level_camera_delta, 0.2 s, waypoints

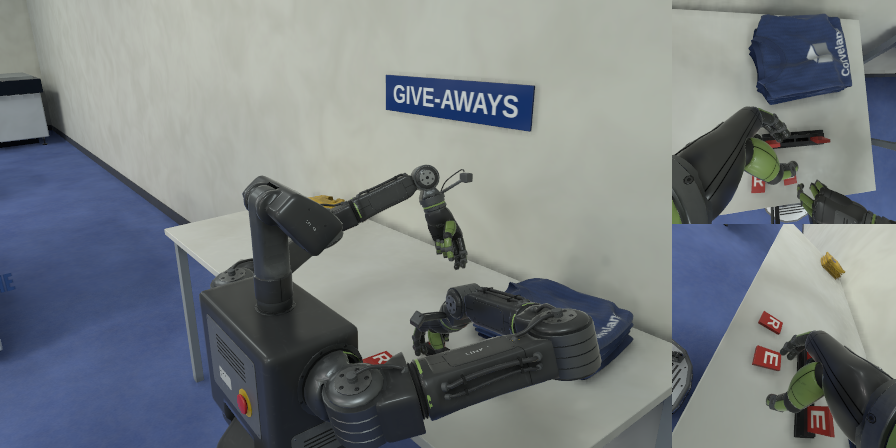R 191 722 1081, 0 100 1, -37 -1 93, 66, tips 15 6 124, 24 88 126, 6 87 125, -10 40 66, -21 39 59. L 281 561 1269, 0 66 -75, -51 -64 -57, 39, tips 15 -20 125, 23 -74 126, 6 -74 125, -10 -41 66, -21 -40 59. Base. Camera 828, -1 34 94, 100 3 0

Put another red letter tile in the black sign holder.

R480507522501497500501t500500500i500500500m500500500r500500499l500500500 L501500500500499500500t500500500i500500500m500501500r500500500l500500500 B500500500
